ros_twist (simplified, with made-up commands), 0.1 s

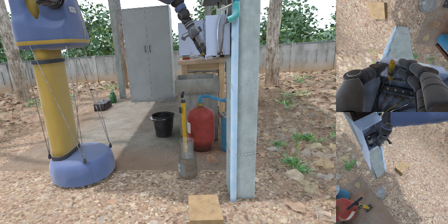R 1103 -309 1010, 47 -12 -88, -2 99 -14, 29, tips 0 -27 176, 15 25 178, -15 24 178. Camera 1035 -1832 1055, -12 96 -27, 99 11 -7

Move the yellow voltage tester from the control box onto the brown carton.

twist: {linear: {x: 0.000, y: 0.000, z: 0.000}, angular: {x: 0.01, y: 0.00, z: 0.04}}
gripper: {position: 0.030}
thumb: {thumb_x: 0.000, thumb_y: 0.000, thumb_z: 0.000}
index: {index_x: 0.000, index_y: 0.000, index_z: 0.000}
middle: {middle_x: 0.000, middle_y: 0.000, middle_z: 0.000}
